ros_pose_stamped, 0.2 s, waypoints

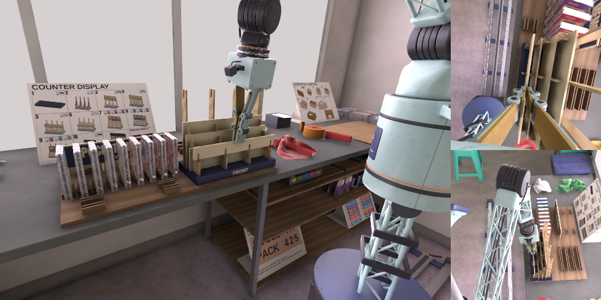R 545 346 145, 13 -8 -99, 86 -49 16, 4. Base. Camera 258 1009 354, 42 -84 -34, -89 -46 4
pose: {position: {x: 0.5447, y: 0.3456, z: 0.1450}, orientation: {x: 0.862, y: 0.501, z: 0.038, w: 0.068}}
gripper: {position: 0.0036}
base: {forward: 0.0000, left: 0.0000, turn_left: 0.000}

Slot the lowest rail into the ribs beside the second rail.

pose: {position: {x: 0.5451, y: 0.3447, z: 0.1450}, orientation: {x: 0.862, y: 0.501, z: 0.039, w: 0.068}}
gripper: {position: 0.0000}
